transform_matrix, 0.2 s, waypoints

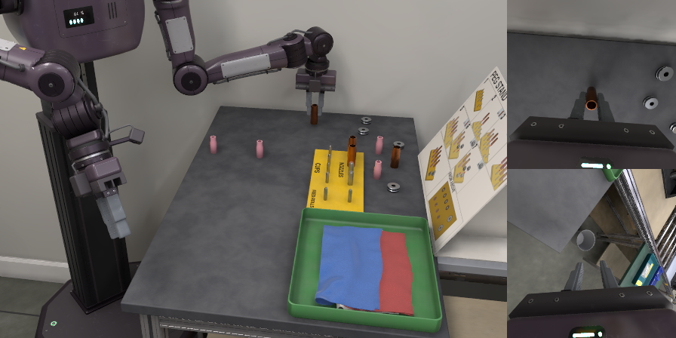R 574 -193 1003, 53 0 -85, 85 0 53, 31. L 243 585 881, -1 1 -100, 75 66 0, 20. Base. Camera 1357 -510 1604, -68 53 -51, 62 79 -1
right matrix: 0.000 0.848 0.531 0.574 1.000 0.002 -0.004 -0.193 -0.004 0.531 -0.848 1.003; gripper: 0.031
left matrix: -0.664 0.748 -0.005 0.243 0.748 0.664 0.006 0.585 0.008 0.000 -1.000 0.881; gripper: 0.020
base: 0.000 0.000 0.000

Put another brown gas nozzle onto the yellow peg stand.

right matrix: 0.001 0.847 0.531 0.574 1.000 0.001 -0.002 -0.192 -0.002 0.531 -0.847 1.003
left matrix: -0.666 0.746 0.003 0.242 0.746 0.666 0.007 0.586 0.003 0.007 -1.000 0.918; gripper: 0.017
